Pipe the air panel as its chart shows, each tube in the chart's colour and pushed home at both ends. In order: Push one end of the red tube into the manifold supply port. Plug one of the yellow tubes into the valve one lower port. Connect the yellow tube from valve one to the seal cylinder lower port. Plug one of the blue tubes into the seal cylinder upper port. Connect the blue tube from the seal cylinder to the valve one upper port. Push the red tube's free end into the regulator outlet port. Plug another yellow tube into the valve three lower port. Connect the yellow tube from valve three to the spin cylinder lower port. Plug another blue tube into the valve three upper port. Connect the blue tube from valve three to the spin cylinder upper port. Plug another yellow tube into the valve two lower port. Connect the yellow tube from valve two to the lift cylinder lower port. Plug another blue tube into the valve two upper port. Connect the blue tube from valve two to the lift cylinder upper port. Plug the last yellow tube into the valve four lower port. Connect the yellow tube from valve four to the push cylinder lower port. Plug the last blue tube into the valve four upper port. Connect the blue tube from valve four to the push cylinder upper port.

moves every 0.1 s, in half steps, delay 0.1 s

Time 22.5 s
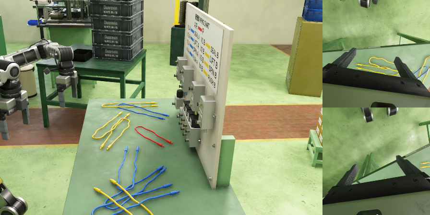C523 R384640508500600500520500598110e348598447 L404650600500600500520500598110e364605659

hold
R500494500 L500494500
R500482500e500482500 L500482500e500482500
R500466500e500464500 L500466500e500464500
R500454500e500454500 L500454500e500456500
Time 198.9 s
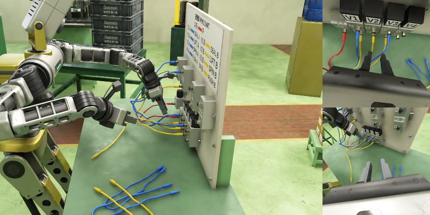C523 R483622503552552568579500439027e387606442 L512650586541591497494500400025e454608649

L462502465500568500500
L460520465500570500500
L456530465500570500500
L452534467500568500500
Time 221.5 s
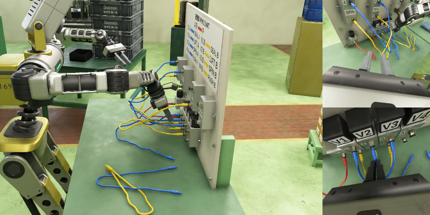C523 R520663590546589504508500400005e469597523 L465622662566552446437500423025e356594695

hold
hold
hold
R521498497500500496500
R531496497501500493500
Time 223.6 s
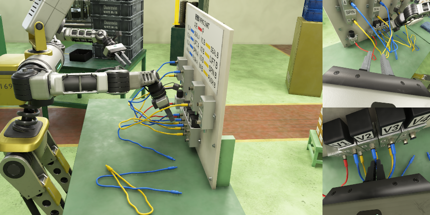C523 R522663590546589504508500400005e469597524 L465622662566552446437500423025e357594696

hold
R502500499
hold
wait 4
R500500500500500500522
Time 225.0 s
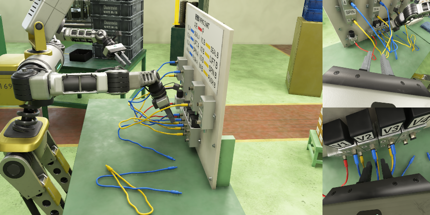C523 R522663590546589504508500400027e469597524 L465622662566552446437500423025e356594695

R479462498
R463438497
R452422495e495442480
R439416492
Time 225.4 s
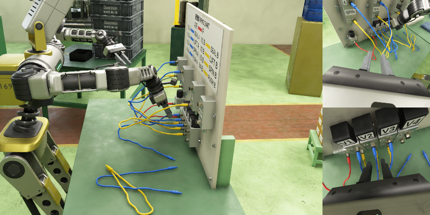C523 R518656590546589504508500400027e469592521 L465622662566552446437500423025e356594695

R425416485
R424430464499498498500
R434454431499494494500
R448484405500492491500
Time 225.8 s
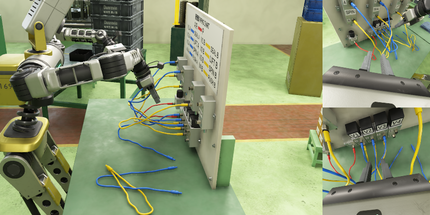C523 R503638586547588504509500400027e467580513 L465622662566551446437500423025e356594695

R466506390500492491500
R479522385502490490500
R487536385502490490500e456524377
R498550393500492491500e452532394
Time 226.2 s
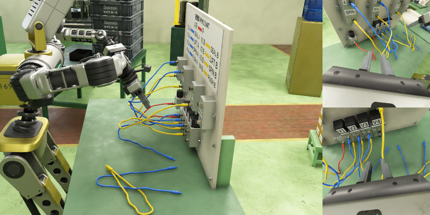C523 R495638564554584509516500401027e461579488 L465622662566551446437500423025e356594695

R513566407500492491500
R529582428501494493500
R544596452500496496500
R553602472501496497500e503552497
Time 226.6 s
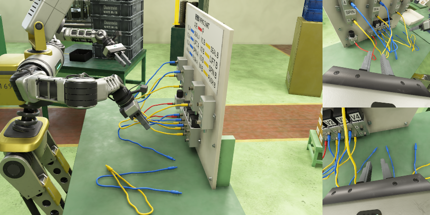C523 R497652543558580513521500402027e451589468 L465622662566552446437500423025e356593695

R556604483501498497500e515548513
R550592493e521544523
R539572500e520534526 Le500498500
R526544504
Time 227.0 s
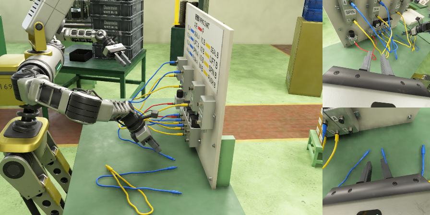C523 R508673539560579514523500403027e453599469 L465622662566552446437500423025e356594695

R511518504
hold
hold
hold
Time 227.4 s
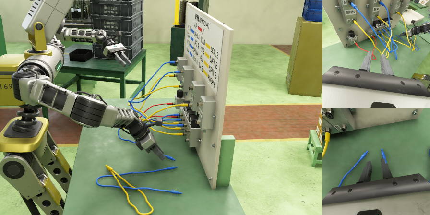C523 R512679539560579514523500403027e455602472 L465622662566552446437500423025e356594695

hold
R500500500
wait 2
R498504521
R497508543
R497510556
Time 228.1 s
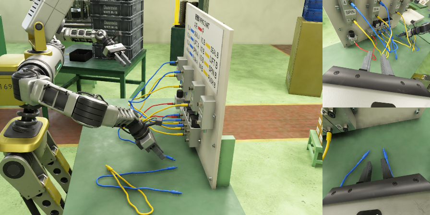C523 R511680542560579514523500403027e456603473 L465622662566552446437500423025e356594695

R498510558500502500500
R497510556e526512552
R497508547500502500500e521508546
R496506526e511502524
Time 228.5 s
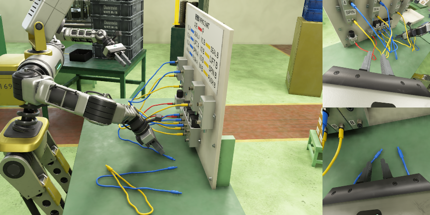C523 R511682555560579514522500402027e462606483 L465622662566552446437500423025e356593695

R500502509e503502507
hold
hold
hold
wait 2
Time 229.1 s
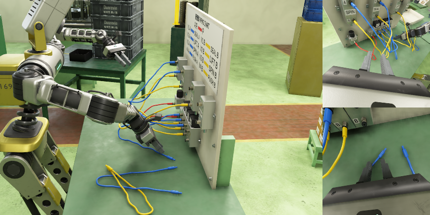C523 R511682557560579513522500402027e463607486 L465622662566552446437500423025e356594695

R514514502499498498513
R526528504
R522534505
R512532503
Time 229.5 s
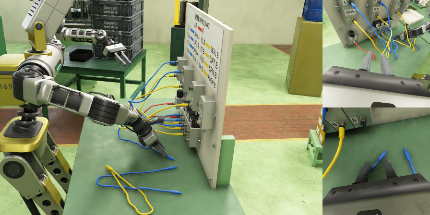C523 R514686557560579513522499403040e464609488 L465622662566552446437500423025e356594695

R503518501
R500506500
hold
R500502500501500502461
hold
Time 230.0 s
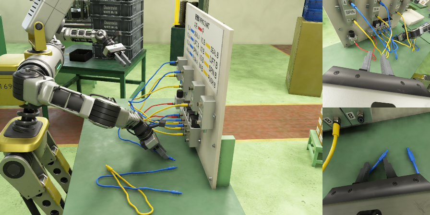C523 R515690558560579514523500403040e464611489 L465622662566552446437500423025e356594695

hold
hold
hold
hold
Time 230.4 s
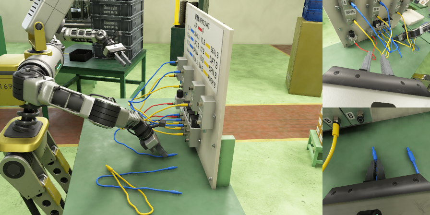C523 R515690558560579514522500403005e464611489 L465622662566552446437500423025e356594695

hold
hold
hold
hold
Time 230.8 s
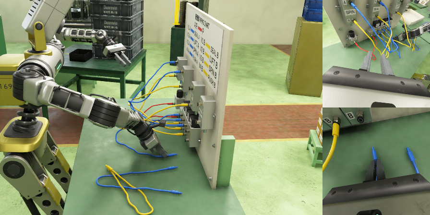C523 R515690558560579514522500403005e464611489 L465622662566552446437500423025e356594695

hold
hold
R488490474500506500500
R474476448500514500500e486478458
R457456429500518500500
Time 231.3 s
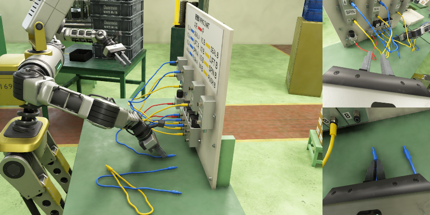C523 R513688554560579512519500402005e463611488 L465622662566552446437500423025e356594695

R438446425500518500500
R419440438500514500500
R411434454498508501500e463468442
R423416476e472458458
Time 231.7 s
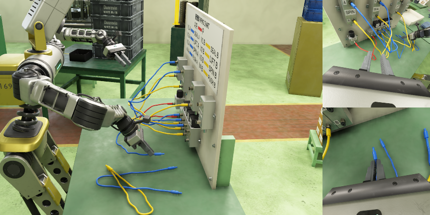C523 R501678541561579506509501400005e456605473 L465622662566552446437500423025e356593695

R444396492e478448475
R469384505e486444489
R489380514e492436497
R507382521500500500500e499436512
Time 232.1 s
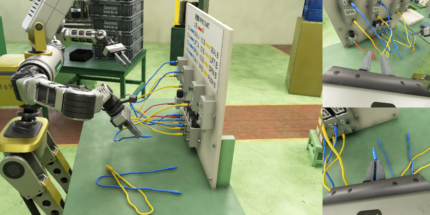C523 R488653539561579504507500400005e450595466 L465622662566552446437500423025e356594695

R518390525e502442519
R531404530
R542416534
R551432536
